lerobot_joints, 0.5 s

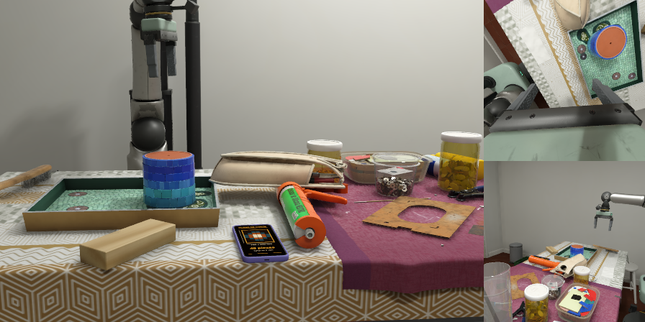R joints -8 5 2 82 3 92 117, 463 80 1045, 1 5 -100, 95 -31 0, 110. Torso joints 285. Base. Camera 1715 157 1070, -98 9 -19, 9 100 0
{"j1.pos": -7.7, "j2.pos": 4.6, "j3.pos": 1.6, "j4.pos": 82.4, "j5.pos": 2.8, "j6.pos": 91.8, "j7.pos": 117.5, "grip.pos": 100, "t1.pos": 285.3, "forward.pos": 0.0, "left.pos": 0.0, "turn_left.pos": 0.0}

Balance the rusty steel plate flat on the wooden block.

{"j1.pos": -7.7, "j2.pos": 4.7, "j3.pos": 1.6, "j4.pos": 82.3, "j5.pos": 2.8, "j6.pos": 91.8, "j7.pos": 117.5, "grip.pos": 100, "t1.pos": 285.3, "forward.pos": 0.9, "left.pos": 158.0, "turn_left.pos": 0.1}
